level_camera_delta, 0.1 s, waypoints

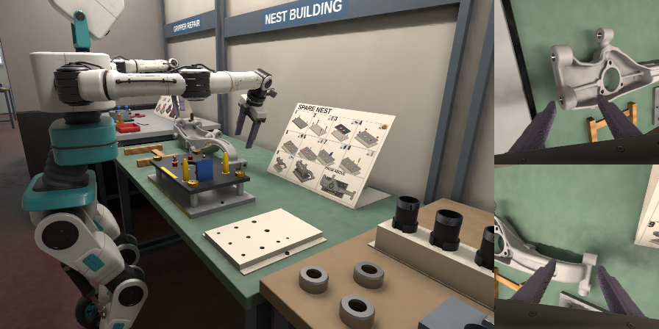R -15 275 1224, -25 90 36, 49 44 -76, 79. L -365 228 1701, 18 92 -36, 52 -40 -76, 79. Base. Camera 384, 0 30 95, 100 0 0

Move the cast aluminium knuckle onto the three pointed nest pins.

R495553510499501499500 L500553494500502499500 B500500500
